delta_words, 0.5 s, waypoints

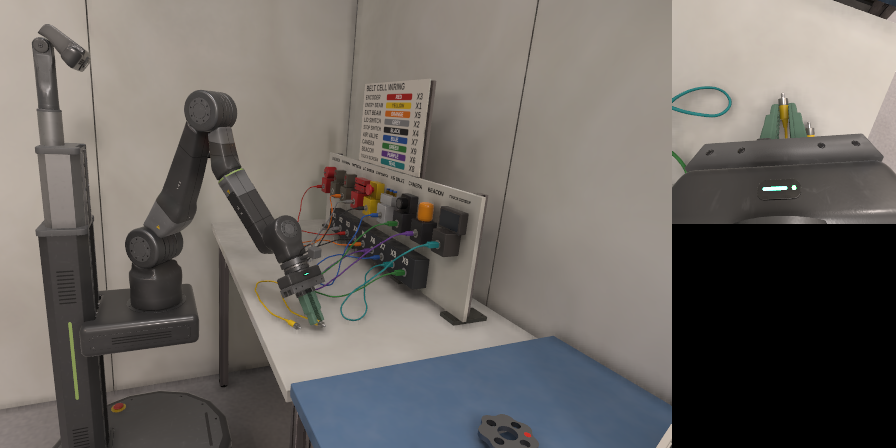R -16 482 940, 43 83 -35, -63 0 -78, 12. Base. Camera 1328, 2 25 97, 100 -7 0

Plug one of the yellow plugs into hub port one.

R left 18 up 112 away 53 tipaway 0 close 12 B500500500
